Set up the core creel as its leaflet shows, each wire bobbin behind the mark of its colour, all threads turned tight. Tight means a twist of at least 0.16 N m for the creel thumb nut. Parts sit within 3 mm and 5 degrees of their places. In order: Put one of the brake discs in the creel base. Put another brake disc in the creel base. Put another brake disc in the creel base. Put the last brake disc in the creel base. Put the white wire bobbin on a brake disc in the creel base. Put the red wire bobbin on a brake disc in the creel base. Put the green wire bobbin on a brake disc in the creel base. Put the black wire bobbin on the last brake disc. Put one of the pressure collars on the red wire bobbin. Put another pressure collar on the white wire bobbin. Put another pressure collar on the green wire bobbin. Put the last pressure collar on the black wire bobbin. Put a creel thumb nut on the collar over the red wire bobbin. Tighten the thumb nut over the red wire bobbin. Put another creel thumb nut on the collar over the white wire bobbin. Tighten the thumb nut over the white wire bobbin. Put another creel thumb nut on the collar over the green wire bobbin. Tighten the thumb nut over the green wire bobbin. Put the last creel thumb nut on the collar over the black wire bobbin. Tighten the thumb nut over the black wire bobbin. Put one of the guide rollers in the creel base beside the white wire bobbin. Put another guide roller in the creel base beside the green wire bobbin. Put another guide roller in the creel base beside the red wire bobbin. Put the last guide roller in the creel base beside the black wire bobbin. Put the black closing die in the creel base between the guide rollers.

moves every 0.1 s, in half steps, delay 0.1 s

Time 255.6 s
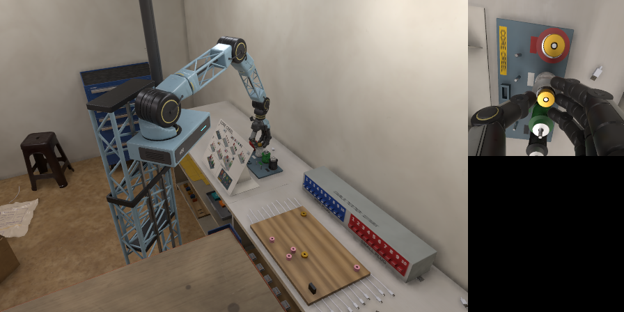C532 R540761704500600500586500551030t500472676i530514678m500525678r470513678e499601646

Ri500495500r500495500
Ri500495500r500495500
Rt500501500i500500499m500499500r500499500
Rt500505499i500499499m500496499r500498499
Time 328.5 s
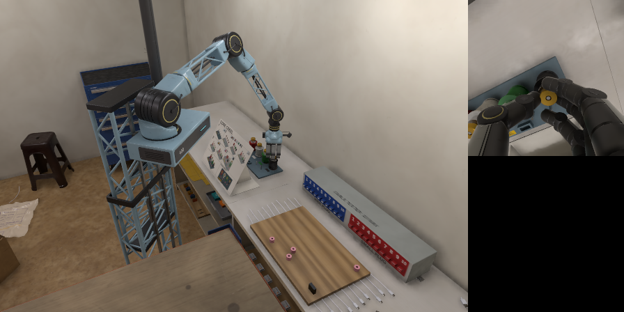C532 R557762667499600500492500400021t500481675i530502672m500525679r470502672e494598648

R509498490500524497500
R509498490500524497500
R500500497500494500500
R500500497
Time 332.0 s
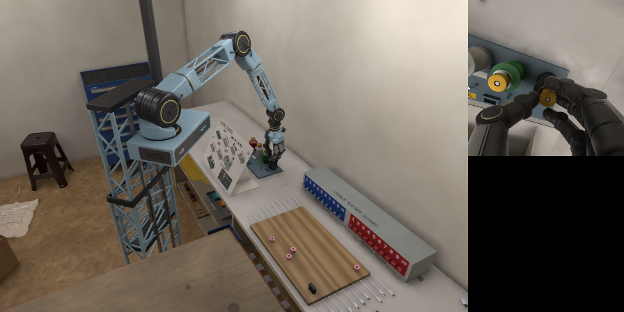C532 R557761666500600500567500426025t500478676i530506676m500526678r470505676e503594640

R503500497500524500500t500529486i500489495m500482494r500489495
R503500497500524500500
R504498496500524500500m500480494
R505498494500524500500t500525488i500497499m500477493r500497499
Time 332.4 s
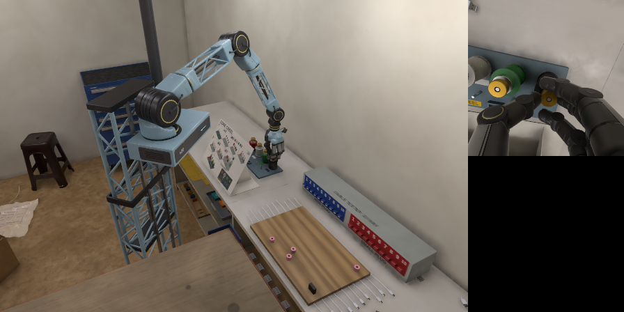C532 R557761667499600500555500416023t500482674i530496672m500528678r470496672e501594642

R507498493501520499500
R507498493501514499500
R508498494500512500500
R508498494500510500500
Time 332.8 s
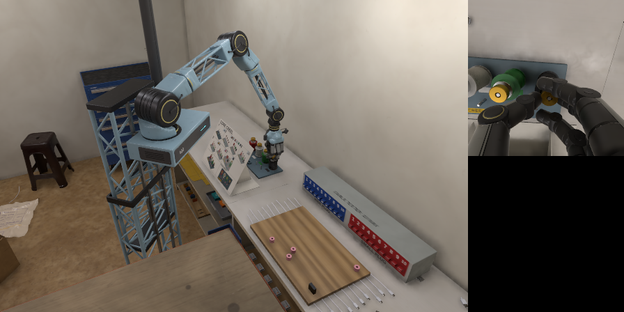C532 R556761667500600501544501410022t500482674i530494671m500527678r470494671e500595643

R508498494500508500500
R509498492499510499500m500477492
R509498492499516499500
R509498492501522499500
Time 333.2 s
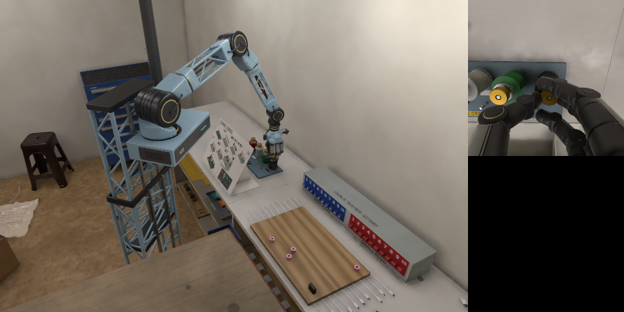C532 R556761667499600500538500408021t500482674i530494671m500527678r470493671e499595644

R511498494501518499500
R512498492500514500500
R511498494500510500500m500477492
R500500500500496500500
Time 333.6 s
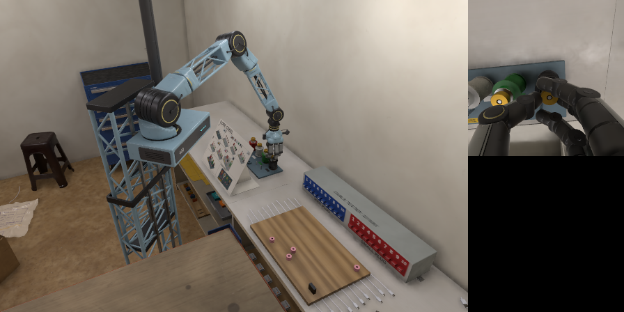C532 R556761667499600500528500404021t500483674i530494671m500527678r470493671e498596645

hold
Rt500523489m500476491
Rt500523489i500498500m500474491r500499500
hold
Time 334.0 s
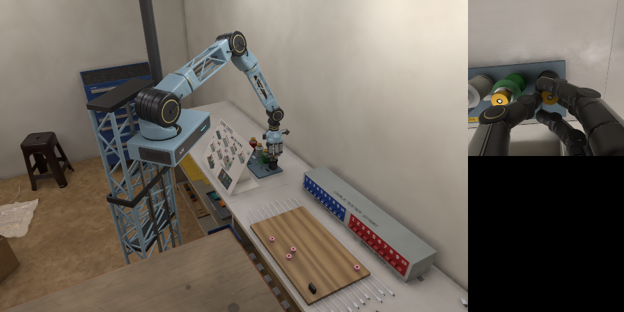C532 R556761667499600500531500405021t500484674i530494671m500528678r470493671e498595645

R500500500500500500500
hold
Rt500523489m500472490r500499500
hold
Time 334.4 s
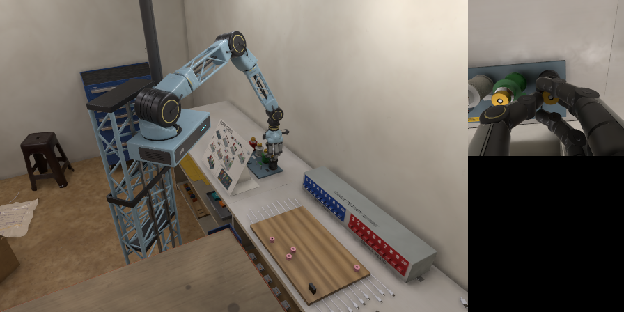C532 R556761668499600500531500405020t500485674i530493671m500528679r470493671e498596645

R500500500500500500500
hold
hold
Rt500521490i500499499m500470489
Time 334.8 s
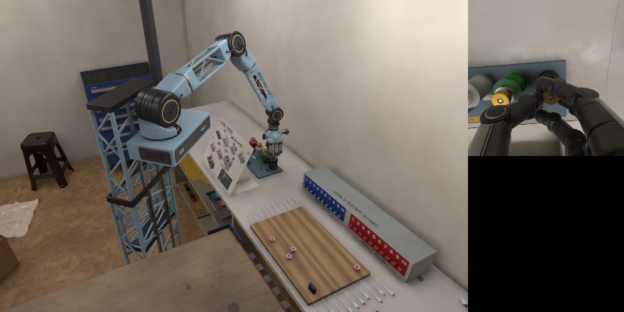C532 R556761668499600499532499405020t500486674i530492671m500529679r470492671e497596646

Rt500517492m500477492
R503498497t500507498i500499500m500490498
R504498496504502498500t500499500i500501501m500500501
Ri500502501m500501500r500501500
R503500497501500499500t500500499r500502500
Rt500501499i500502500m500501499
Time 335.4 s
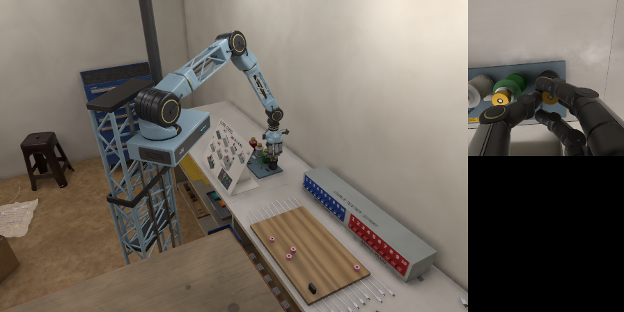C532 R556761667500600501531501405025t500482675i530493671m500530679r470492671e498595645

Rt500500499i500503500m500503500r500503501
R501494499500502500500t500494500i500512503m500505500r500511503
R501486499t500488501i500521505m500508500r500521505
R499474499t500483500i500529505m500509499r500529505
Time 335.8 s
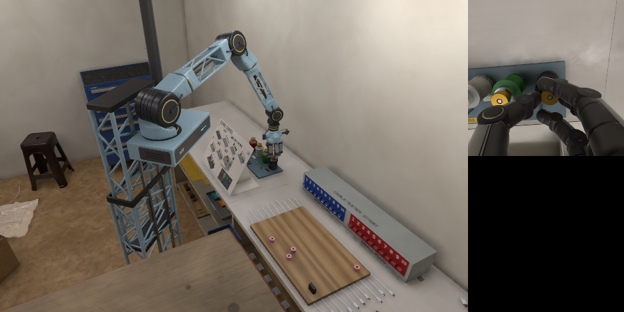C532 R556761667500600500531500405032t500479675i530500673m500534679r470499673e498594645

R497466500t500488501i500523504
R499468501t500495500i500515502m500502499r500516502
R499478499t500501500i500508501m500499500
R501488499t500502500m500498500r500505501
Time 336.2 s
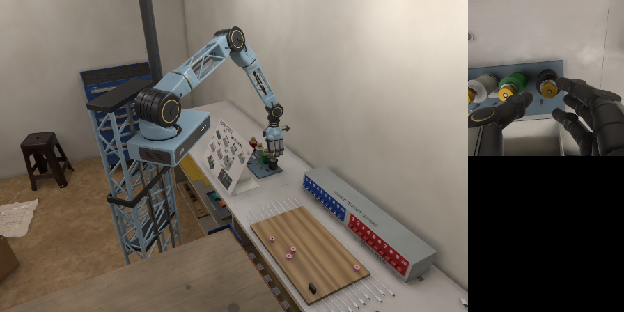C532 R556755667500600500531500405051t500466676i530526677m500541678r470526677e496589644

Rm500497500
Rm500497500
Rm500497500
Rm500497500
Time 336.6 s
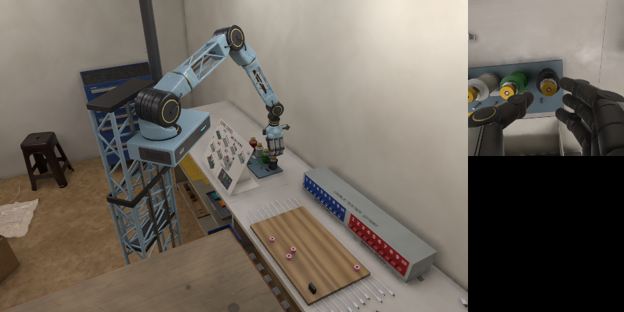C532 R556754667500600500531500405046t500468675i530529678m500538678r470529678e496589644

Rt500493503i500511503m500505502r500512503
Rt500474507i500536505m500522505r500538505
Rt500455505i500573493m500541503r500573492
Rt500452499i500578478m500544498r500578478
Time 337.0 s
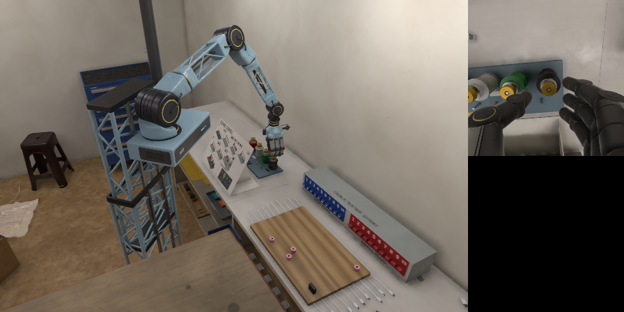C532 R556754667500600500531500405074t500454681i530553683m500551682r470554683e496589644

Rt500465495i500555476m500532495r500554476
Rt500479495
Rt500487495i500510492r500507494
Rt500493497i500505496r500505496
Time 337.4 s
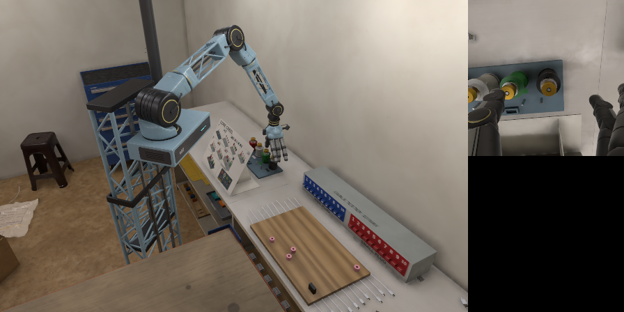C532 R556754667500600500531500405152t500412678i530621660m500589679r470619662e496589644

Rt500498498m500499500r500506495
R500494497t500504499i500501499m500495500
R500486494t500507500m500492500
R499482486t500509500m500491500
